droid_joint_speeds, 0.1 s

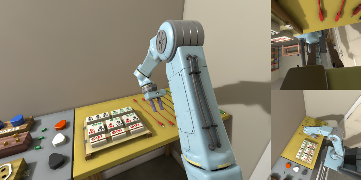R joints 12 27 4 99 -45 116 -45, 430 -78 95, -66 0 -75, 0 -100 -1, 28. Torso joints 349. Camera 0 198 426, 84 -35 -41, -39 -92 -4

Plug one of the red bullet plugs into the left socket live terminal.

[-0.01, 0.54, -0.05, -0.19, -0.35, 0.46, -0.28, 0.66, 0.000]
